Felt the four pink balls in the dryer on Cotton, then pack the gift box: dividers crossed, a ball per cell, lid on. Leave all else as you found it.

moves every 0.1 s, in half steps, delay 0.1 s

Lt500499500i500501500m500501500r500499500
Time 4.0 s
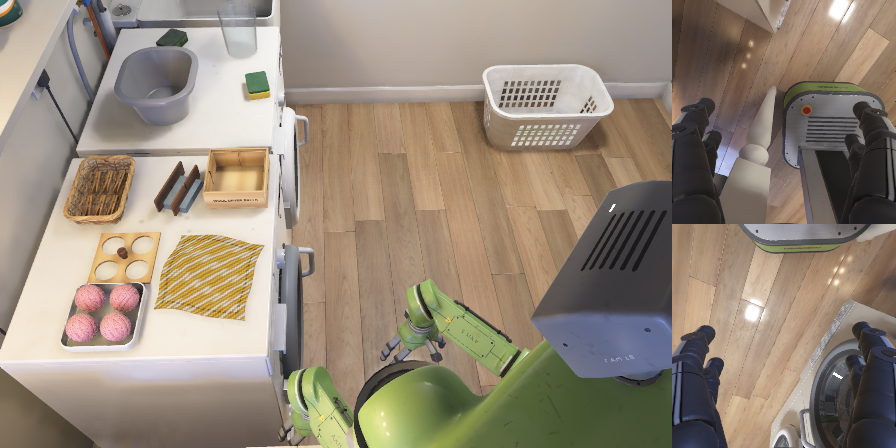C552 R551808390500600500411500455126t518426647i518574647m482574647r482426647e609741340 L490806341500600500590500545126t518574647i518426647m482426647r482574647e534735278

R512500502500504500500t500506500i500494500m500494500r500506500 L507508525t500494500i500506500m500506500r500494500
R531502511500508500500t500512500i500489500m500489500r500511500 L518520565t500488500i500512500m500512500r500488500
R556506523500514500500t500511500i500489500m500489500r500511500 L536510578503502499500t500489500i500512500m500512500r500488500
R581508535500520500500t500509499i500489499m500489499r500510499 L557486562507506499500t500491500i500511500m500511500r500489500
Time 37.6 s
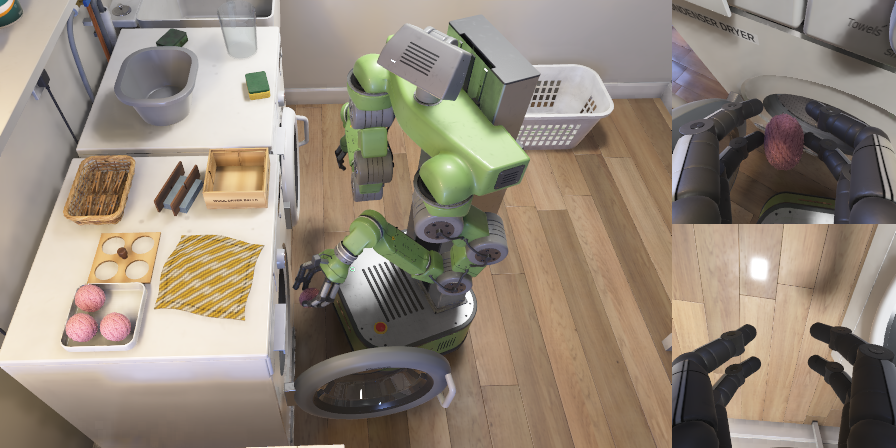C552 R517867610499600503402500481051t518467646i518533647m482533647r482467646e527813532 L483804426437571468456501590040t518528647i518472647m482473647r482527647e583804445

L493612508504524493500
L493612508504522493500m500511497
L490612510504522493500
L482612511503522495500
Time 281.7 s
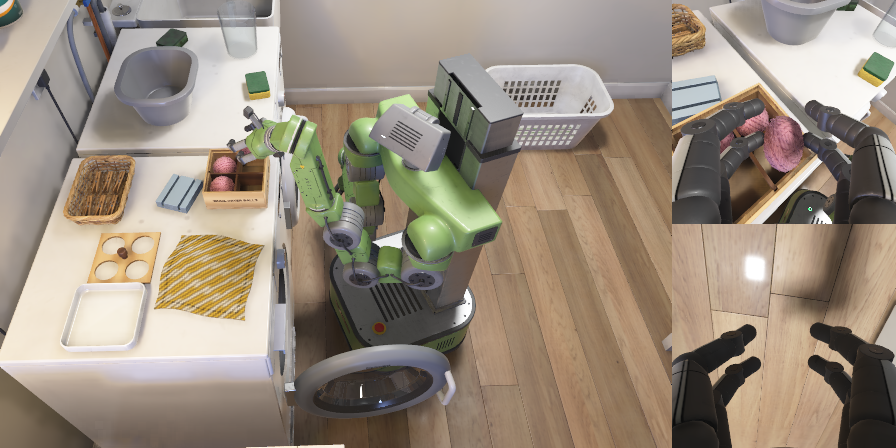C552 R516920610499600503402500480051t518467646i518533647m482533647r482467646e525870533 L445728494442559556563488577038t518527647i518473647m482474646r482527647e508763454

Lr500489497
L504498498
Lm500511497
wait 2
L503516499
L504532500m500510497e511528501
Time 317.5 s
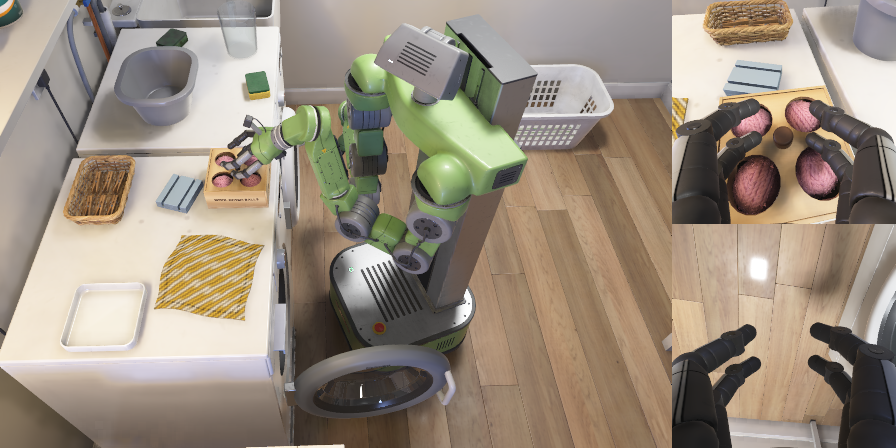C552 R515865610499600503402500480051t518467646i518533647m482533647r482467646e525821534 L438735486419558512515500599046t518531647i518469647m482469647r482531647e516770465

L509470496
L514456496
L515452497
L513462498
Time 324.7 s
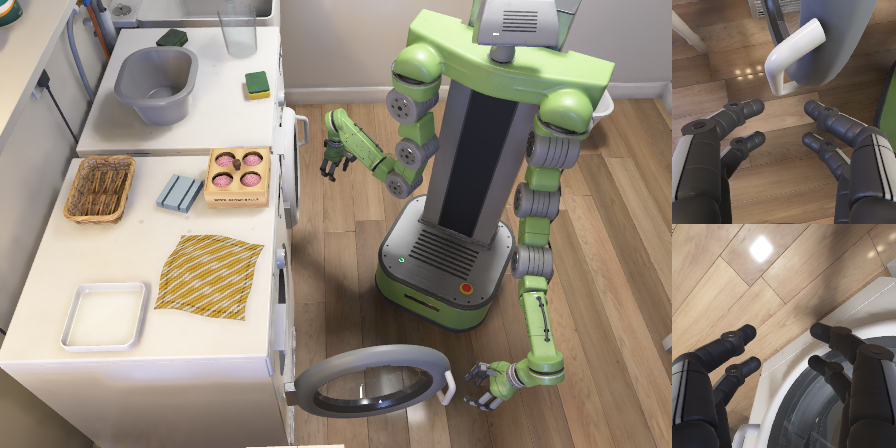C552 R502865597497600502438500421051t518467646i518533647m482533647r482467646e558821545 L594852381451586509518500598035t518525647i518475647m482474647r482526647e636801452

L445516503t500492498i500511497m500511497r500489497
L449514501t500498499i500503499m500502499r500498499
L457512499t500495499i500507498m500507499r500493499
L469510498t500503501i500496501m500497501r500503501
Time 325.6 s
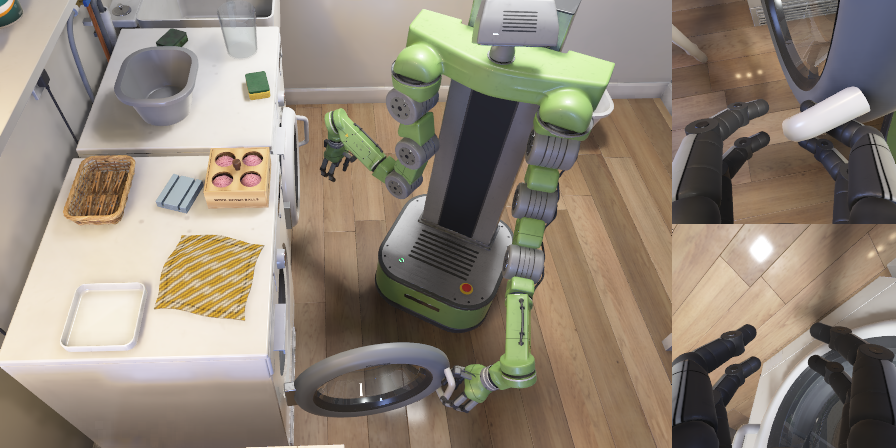C552 R502865597497600502438500421051t518467646i518533647m482533647r482467646e558821545 L581856381451586509518500598030t518523646i518477646m482477647r482523647e630800450

hold
L499498502
L497498501
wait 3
Lt500501500i500504500m500505500r500495500
hold
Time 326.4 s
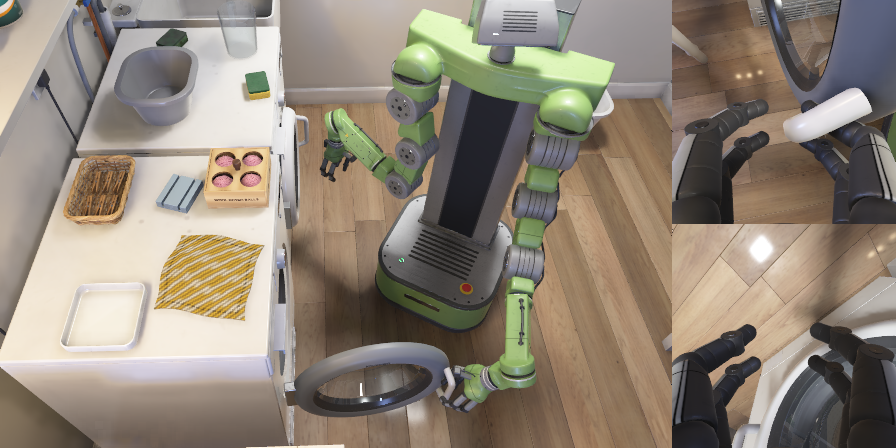C552 R502865597497600502438500421051t518467646i518533647m482533647r482467646e558821545 L581856381450586509518500598030t518523646i518477646m482477647r482523647e630800450

Li500504500m500505500r500495500
Li500504500m500505500r500499500
Li500504500
Li500504500
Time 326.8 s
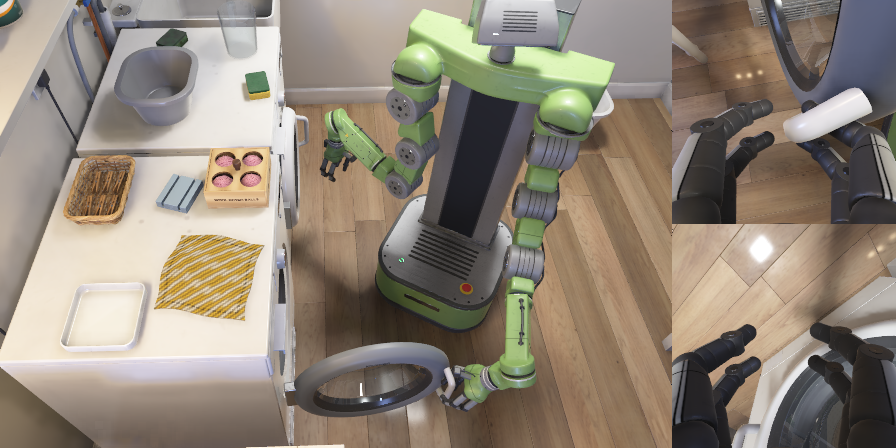C552 R502865597497600502438500421051t518467646i518533647m482533647r482467646e558821545 L581856381450586509518500598026t518524646i518482646m482483647r482520647e630800450

Lt500491498i500511496m500512495r500485495
Lt500481493i500523488m500525487r500472487
Lt500475489i500531481m500532480r500464480
Lt500484492i500522487m500524485r500471483
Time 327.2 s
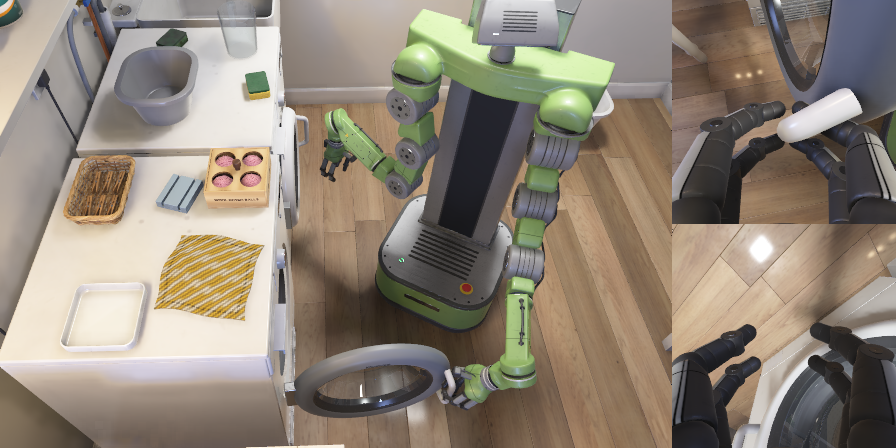C552 R502865597497600502438500421051t518467646i518533647m482533647r482467646e558821545 L581856381451587509518500598000t518510642i518498639m482497641r482510643e630800450

L494496510500496500500t500492496i500513493m500516491r500477488
L495496529500492500500t500495498i500510495m500510495r500481491
L492498558499486502500t500496498i500508496m500509496r500483492
L487500587499478502500t500497499i500507497m500507497r500485493
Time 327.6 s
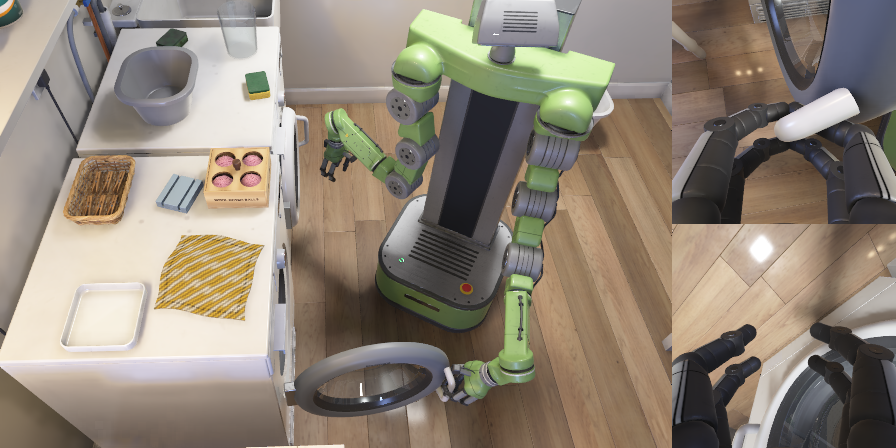C552 R502865597497600502438500421051t518467646i518533647m482533647r482467646e558821545 L581856384451587507514500599000t518509642i518498640m482499640r482509643e631802453

L481500606499474502500t500498499i500505498m500506498r500486494
L476500615501472503500t500499499i500504498m500505498r500487494
L469500616501472503500t500499499i500503499m500504499r500488495
L462500614501470503500m500503499e528530613
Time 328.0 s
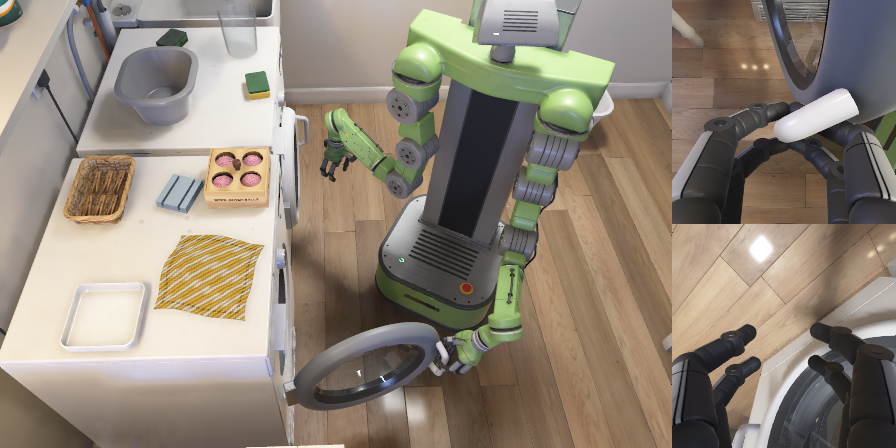C552 R502865597497600502438500421051t518467646i518533647m482533647r482467646e558821545 L578856408452587496493501600000t518511642i518498640m482500639r482510643e636813482

L457500611501470503500
L452500608500472504500i500504498m500504499r500487494
L445500604500472504500t500498499
L440500602500472504500r500486494
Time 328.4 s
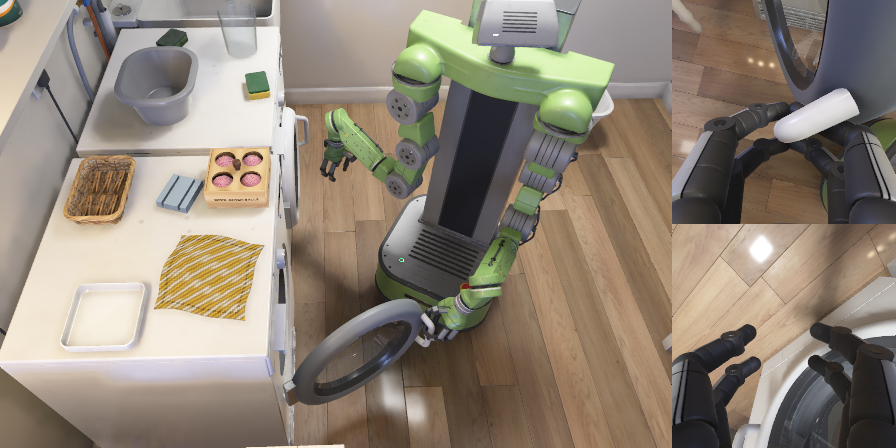C552 R502865597497600502438500421051t518467646i518533647m482533647r482467646e558821545 L570856431453587486472501596000t518511642i518498640m482500639r482510644e643816501

L435500599499476506500
L430500594500482509500
L426500589499492511500
L422500584498504512500
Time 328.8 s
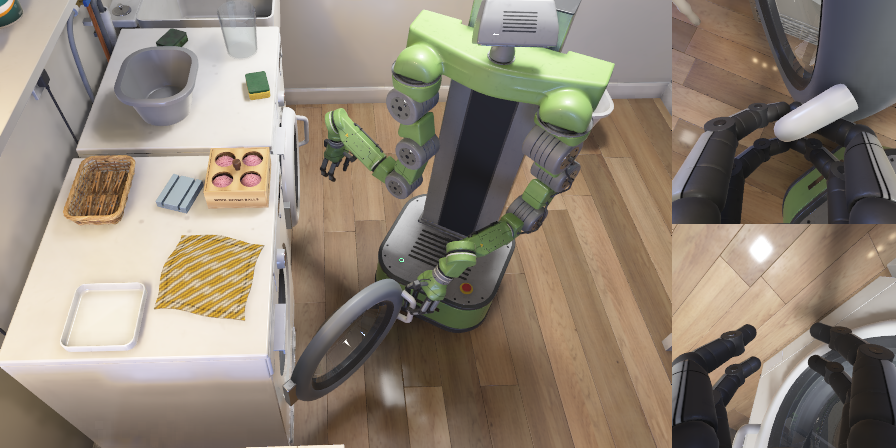C552 R502865597497600502438500421051t518467646i518533647m482533647r482467646e558821546 L559856449453586479460500592000t518511642i518498640m482500639r482510644e649815506

L418500580495512513500
L415500576495514513500
L411500571497514514500
L407500567498516512500
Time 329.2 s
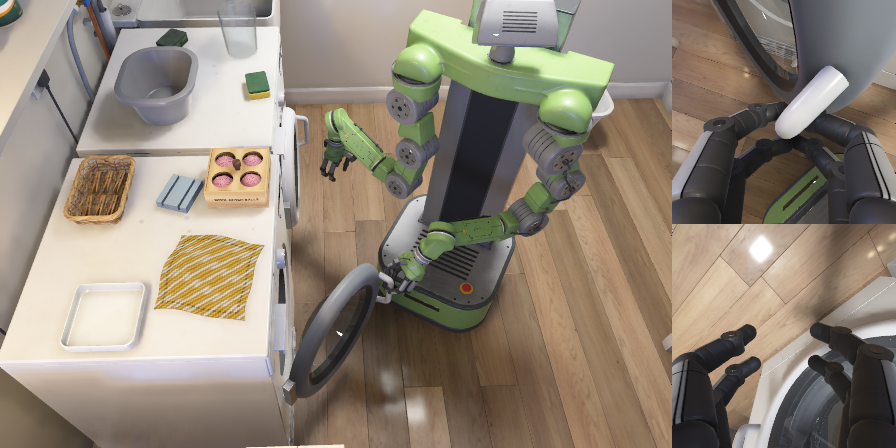C552 R502865597497600502438500421051t518467646i518533647m482533647r482467646e558821546 L543857466446582480467501594000t518511642i518497641m482502638r482512644e649816503

L404500563498516512500
L402498559497516514500m500500501
L400498554497516514500t500494499i500509497m500503501r500479492
L399498548498516512500r500479491
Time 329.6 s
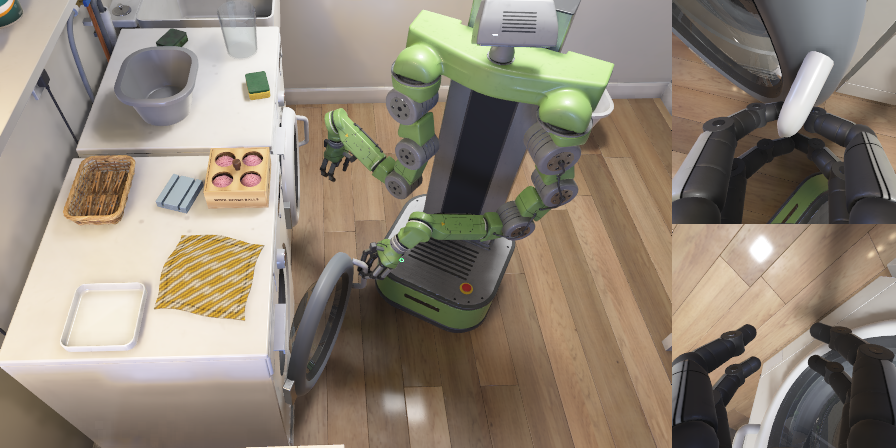C552 R502865597497600502438500421051t518467646i518533647m482533647r482467646e558821545 L521857481437576486478500598000t518511643i518496642m482504637r482514645e636816500

L396500542498516512500i500511495
L394500536497516514500i500510496m500501502r500480492
L397500531498514512500t500497499i500506498m500497504r500483494
L401500524499514513500t499499500i500503499m500493506r500487496
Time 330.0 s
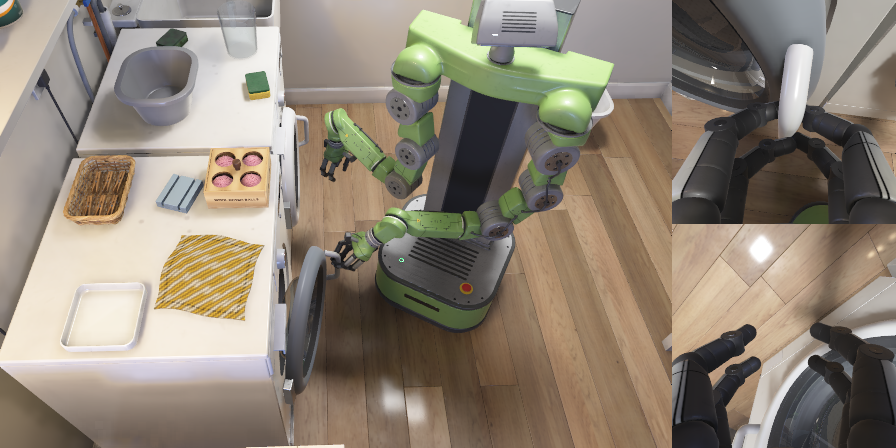C552 R502865597497600502438500421051t518467646i518533647m482533647r482467646e558821545 L501856488431572491487500599000t519511644i518495643m482505637r482515646e624815499

L415500516499512511500t499500500i500502499m500490507r500489497
L435500509499508506500t499501500i500501500m500488508r500492498
L451500505500506504500t500501500i500499500m500486508r500493498
L457500503t500501500i500499500r500494498
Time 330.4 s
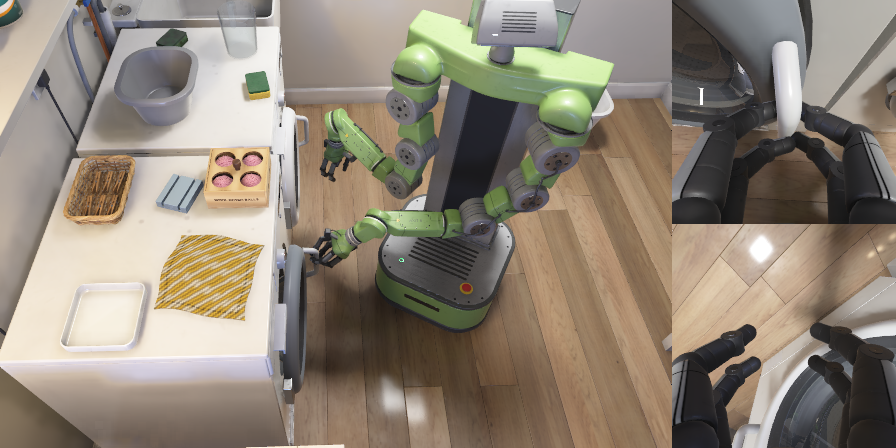C552 R502865597497600502438500421051t518467646i518533647m482533647r482467646e558821545 L486856492428569495494500600005t518514645i518493645m482505638r482515647e609812499

L455500502500504504500t500502501i500497501m500487508r500495499
L453498501
L461498501500502504500t500500501i500494502m500479510r500500499
Lm500474513r500499499
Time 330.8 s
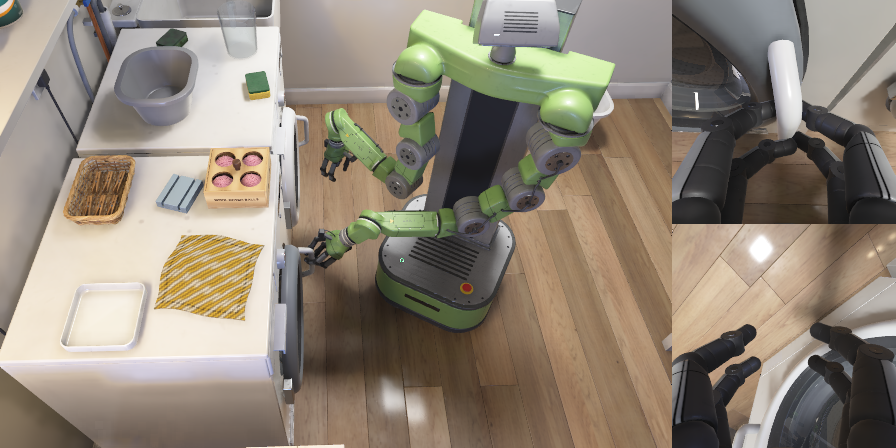C552 R502865597497600502438500421051t518467646i518533647m482533647r482467646e558821545 L482857492428570497497501600009t518515646i518490645m482506635r482515648e604809498

L465492501m500469515
Lm500465517
Lm500461518r500498499
Lt500506500i500494500m500450517r500505499
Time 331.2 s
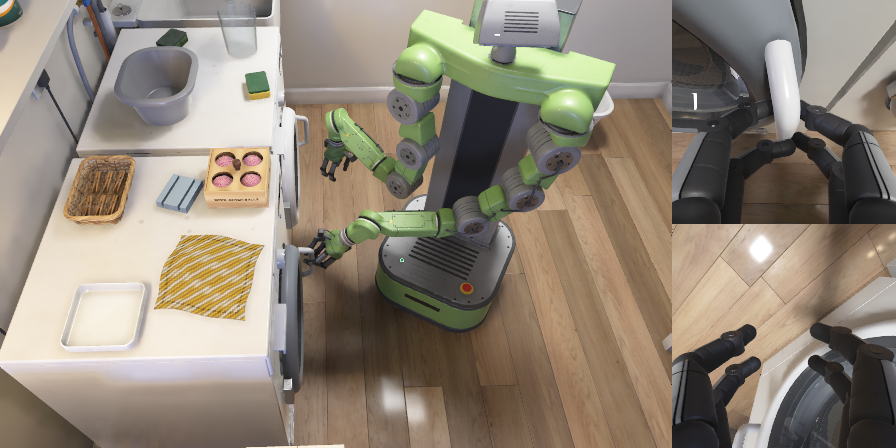C552 R502865597497600502438500421051t518467646i518533647m482533647r482467646e558821545 L482858493428570498498501600013t518515646i518486647m482504634r482515647e603809498

L469492498t500512500i500488500m500441514r500512499
L473492499t500516500i500484500m500430511r500518500
L478492494t500513500i500486500m500425507
L496488491m500427506
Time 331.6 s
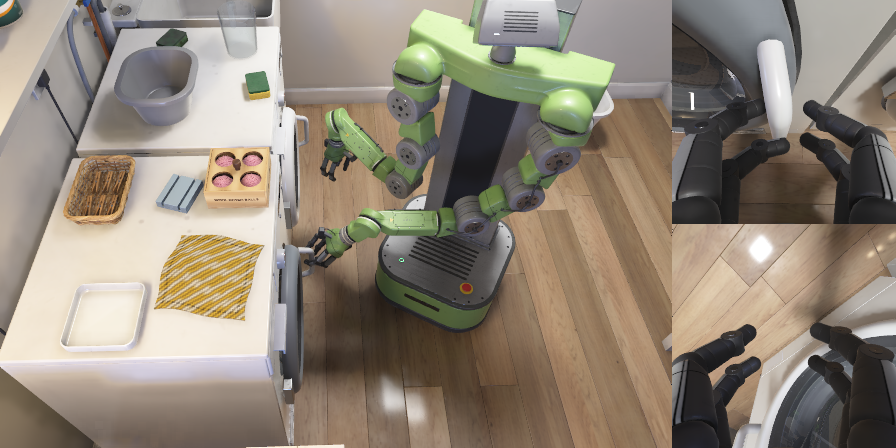C552 R502865597497600502438500422051t518467646i518533647m482533647r482467646e558821546 L483857494428569498497500600043t518530647i518471647m482493637r482530646e604810499

L520480489m500432504
L559478497m500484500
L594464501m500525502
L602446503m500533503
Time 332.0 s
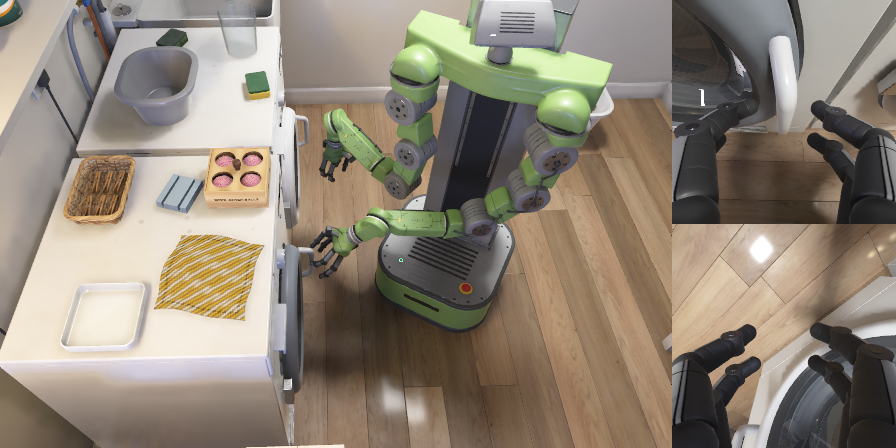C552 R501865597498600502438500421051t518467646i518533647m482533647r482467646e558821545 L490853493426568498497500600050t518533647i518467647m482436645r482533646e611812499

L600440502m500525501
L582442501
L562456501
L538472501
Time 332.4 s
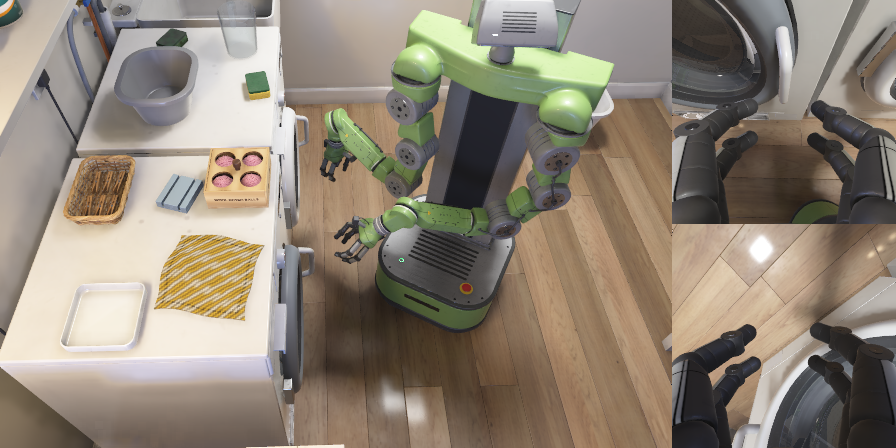C552 R502865597497600502438500421051t518467646i518533647m482533647r482467646e558821545 L509841493426567498497500600050t518533647i518467647m482466647r482533646e629815500

L518488501
hold
hold
hold
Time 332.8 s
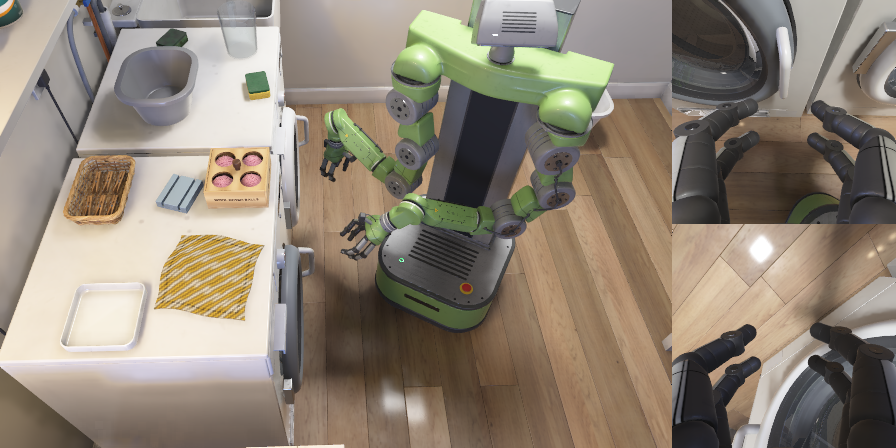C552 R502865597497600502438500421051t518467646i518533647m482533647r482467646e558821546 L512839494426567498497500600050t518533647i518467647m482467647r482533646e633814500

hold
hold
hold
hold
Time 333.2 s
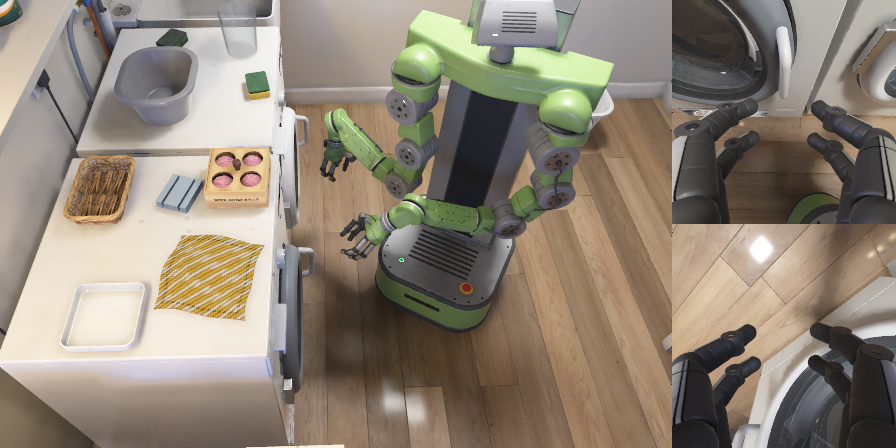C552 R502865597497600502438500421051t518467646i518533647m482533647r482467646e558821545 L512839494426567498497500600050t518533647i518467647m482467647r482533646e633814500

hold
hold
hold
hold
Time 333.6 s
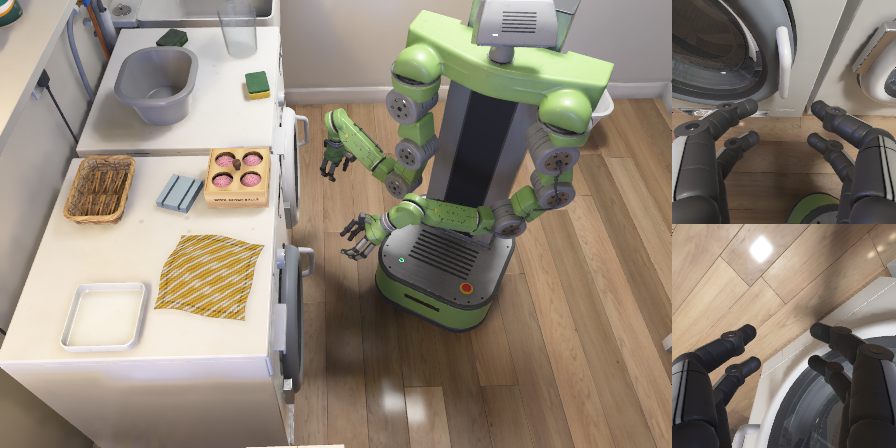C552 R502865597497600502438500421051t518467646i518533647m482533647r482467646e558821545 L512839494426567498497500600050t518533647i518467647m482467647r482533646e633814500

done
